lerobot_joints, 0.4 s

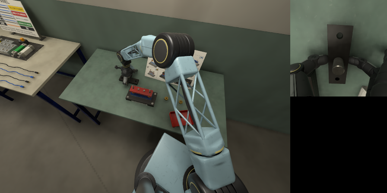R joints -48 60 20 74 -22 50 58, 475 705 4, 0 0 -100, 97 26 0, 48, tips 0 -38 158, 30 124 157, 0 34 160, -30 125 157. Torso joints 487. Camera -3 239 822, 43 27 -86, 53 -85 0
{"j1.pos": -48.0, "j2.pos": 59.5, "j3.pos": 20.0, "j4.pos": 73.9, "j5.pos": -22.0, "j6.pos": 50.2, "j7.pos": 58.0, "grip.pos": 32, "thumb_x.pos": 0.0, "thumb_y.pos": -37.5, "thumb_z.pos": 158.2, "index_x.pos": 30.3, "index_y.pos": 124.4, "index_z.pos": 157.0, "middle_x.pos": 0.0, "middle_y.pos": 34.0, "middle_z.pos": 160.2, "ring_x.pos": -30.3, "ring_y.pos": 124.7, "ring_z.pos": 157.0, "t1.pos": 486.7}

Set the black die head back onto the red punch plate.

{"j1.pos": -48.0, "j2.pos": 59.6, "j3.pos": 19.9, "j4.pos": 73.9, "j5.pos": -22.1, "j6.pos": 50.1, "j7.pos": 58.0, "grip.pos": 20, "thumb_x.pos": 0.0, "thumb_y.pos": -15.2, "thumb_z.pos": 150.9, "index_x.pos": 30.3, "index_y.pos": 111.9, "index_z.pos": 167.1, "middle_x.pos": 0.0, "middle_y.pos": -0.2, "middle_z.pos": 142.6, "ring_x.pos": -30.3, "ring_y.pos": 110.6, "ring_z.pos": 168.0, "t1.pos": 486.6}
